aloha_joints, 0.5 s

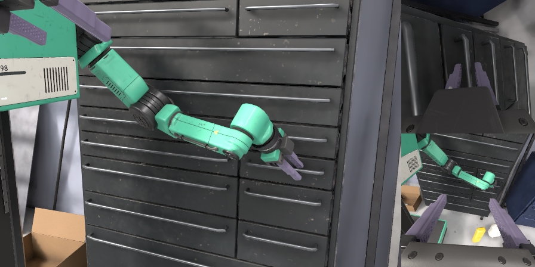R joints 37 58 -9 83 -48 103 -70, 399 -206 367, -7 94 -33, 99 9 5, 80. L joints 34 24 -38 68 -13 -79 18, 599 375 45, 40 65 -65, 0 -70 -71, 24. Torso joints 585. Camera 720 -564 351, -38 90 -22, 92 39 1
[0.591, 0.412, -0.663, 1.178, -0.220, -1.385, 0.323, 0.30, 0.639, 1.009, -0.150, 1.457, -0.835, 1.799, -1.223, 1.00, 0.585]

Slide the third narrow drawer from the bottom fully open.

[0.598, 0.409, -0.666, 1.156, -0.219, -1.368, 0.326, 0.00, 0.640, 1.008, -0.150, 1.456, -0.835, 1.800, -1.223, 1.00, 0.585]
